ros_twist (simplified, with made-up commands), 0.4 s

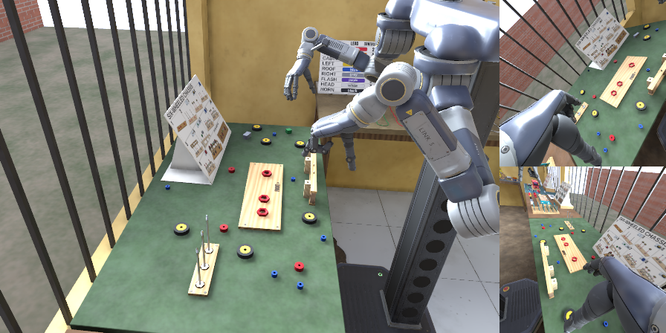R 343 -363 237, -29 31 -91, 70 71 2, 96, tips 15 -12 123, 21 106 124, 4 106 125, -13 107 122, -28 104 102. L 313 300 335, 0 0 -100, -91 42 0, 71, tips 15 13 123, 15 -104 124, 6 -43 74, -10 -40 68, -21 -38 63. Base. Camera 424 1051 776, 8 -84 -53, -99 -10 1

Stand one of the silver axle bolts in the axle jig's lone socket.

right_twist: {linear: {x: 0.000, y: 0.000, z: 0.000}, angular: {x: 0.00, y: 0.00, z: 0.00}}
right_gripper: {position: 0.072}
right_thumb: {thumb_x: 0.000, thumb_y: 0.000, thumb_z: 0.000}
right_index: {index_x: -0.013, index_y: 0.000, index_z: 0.000}
right_middle: {middle_x: 0.005, middle_y: -0.157, middle_z: -0.101}
right_ring: {ring_x: 0.005, ring_y: -0.168, ring_z: -0.096}
right_little: {little_x: 0.018, little_y: -0.153, little_z: -0.026}
left_twist: {linear: {x: 0.000, y: 0.000, z: 0.000}, angular: {x: 0.00, y: 0.00, z: 0.00}}
left_gripper: {position: 0.071}
left_thumb: {thumb_x: 0.000, thumb_y: 0.000, thumb_z: 0.000}
left_index: {index_x: 0.000, index_y: 0.000, index_z: 0.000}
left_middle: {middle_x: 0.000, middle_y: 0.000, middle_z: 0.000}
left_ring: {ring_x: 0.000, ring_y: 0.000, ring_z: 0.000}
left_little: {little_x: -0.001, little_y: 0.000, little_z: -0.002}
cmd_vel: {linear: {x: 0.000, y: 0.000}, angular: {z: 0.000}}
